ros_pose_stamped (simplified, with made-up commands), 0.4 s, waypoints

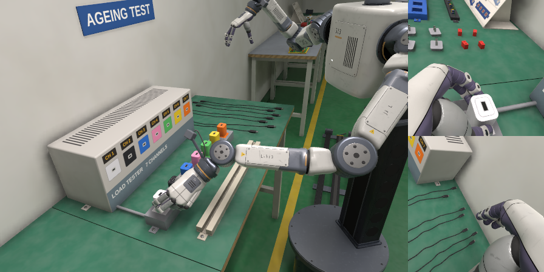R 354 -485 344, 0 0 -100, 100 0 0, 96, tips 15 -12 123, 21 106 124, 4 106 125, -13 107 122, -28 104 102. L 785 233 72, 61 -40 -68, -55 -84 0, 34, tips 16 -21 125, 24 -70 125, 6 -70 125, -10 -43 56, -22 -42 51. Base. Camera 725 856 608, -10 -87 -49, -99 16 -7
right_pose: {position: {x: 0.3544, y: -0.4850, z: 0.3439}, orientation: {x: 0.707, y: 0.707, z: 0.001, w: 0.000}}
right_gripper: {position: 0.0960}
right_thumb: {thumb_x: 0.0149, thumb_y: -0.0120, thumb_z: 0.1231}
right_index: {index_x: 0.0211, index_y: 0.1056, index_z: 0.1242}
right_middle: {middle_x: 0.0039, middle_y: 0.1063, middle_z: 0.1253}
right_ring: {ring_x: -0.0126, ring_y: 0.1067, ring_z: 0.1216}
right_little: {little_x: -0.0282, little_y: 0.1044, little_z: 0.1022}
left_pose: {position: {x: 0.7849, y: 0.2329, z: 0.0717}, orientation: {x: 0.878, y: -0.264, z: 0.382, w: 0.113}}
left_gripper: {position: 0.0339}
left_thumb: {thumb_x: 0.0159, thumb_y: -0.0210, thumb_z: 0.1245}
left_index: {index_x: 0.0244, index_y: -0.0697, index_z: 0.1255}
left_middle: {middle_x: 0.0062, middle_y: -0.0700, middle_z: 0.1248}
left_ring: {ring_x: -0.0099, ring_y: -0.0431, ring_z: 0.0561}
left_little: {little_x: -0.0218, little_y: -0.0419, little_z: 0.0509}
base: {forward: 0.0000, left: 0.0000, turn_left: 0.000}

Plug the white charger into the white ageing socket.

right_pose: {position: {x: 0.3563, y: -0.4845, z: 0.3437}, orientation: {x: 0.707, y: 0.707, z: 0.000, w: 0.000}}
left_pose: {position: {x: 0.7841, y: 0.2341, z: 0.0711}, orientation: {x: 0.881, y: -0.263, z: 0.378, w: 0.112}}
left_gripper: {position: 0.0214}
left_thumb: {thumb_x: 0.0154, thumb_y: -0.0199, thumb_z: 0.1245}
left_index: {index_x: 0.0244, index_y: -0.0703, index_z: 0.1255}
left_middle: {middle_x: 0.0062, middle_y: -0.0705, middle_z: 0.1248}
left_ring: {ring_x: -0.0101, ring_y: -0.0426, ring_z: 0.0559}
left_little: {little_x: -0.0211, little_y: -0.0411, little_z: 0.0516}
base: {forward: 0.0000, left: -0.0001, turn_left: 0.000}
